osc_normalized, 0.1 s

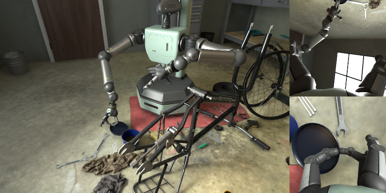R 600 -160 59, 36 10 -93, 28 -96 0, 0, tips 0 -7 128, 23 78 145, 0 9 130, -23 85 142. L 514 127 501, 29 -79 -54, 93 37 -5, 126, tips 0 102 125, 23 -101 129, 0 -101 129, -23 -102 129. Camera 1340 685 1002, -70 -49 -53, -56 83 -2

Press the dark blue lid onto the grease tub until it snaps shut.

[0.000, 0.000, 0.000, 0.000, 0.000, 0.000, 1.00, 0.000, 0.000, 0.000, 0.000, 0.000, 0.000, 0.000, 0.000, 0.000, 0.000, -0.019, 0.010, 0.000, 0.000, 0.000, 0.000, 0.000, 0.000, -1.00, 0.000, 0.000, 0.000, 0.000, 0.000, 0.000, 0.000, 0.000, 0.000, 0.000, 0.000, 0.000]
